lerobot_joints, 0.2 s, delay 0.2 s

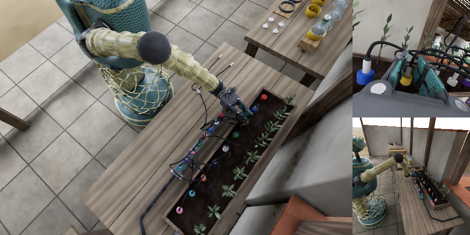R joints 122 3 27 104 26 87 149, 912 -88 133, 95 -32 8, -32 -95 0, 26. Torso joints 512. Camera 931 -605 1100, -28 30 -91, 81 59 -5
{"j1.pos": 122.2, "j2.pos": 3.4, "j3.pos": 27.1, "j4.pos": 104.0, "j5.pos": 25.9, "j6.pos": 87.1, "j7.pos": 148.6, "grip.pos": 23, "t1.pos": 512.5}

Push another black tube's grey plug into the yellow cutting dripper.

{"j1.pos": 122.7, "j2.pos": 3.2, "j3.pos": 27.9, "j4.pos": 106.7, "j5.pos": 26.5, "j6.pos": 89.5, "j7.pos": 148.9, "grip.pos": 23, "t1.pos": 512.3}
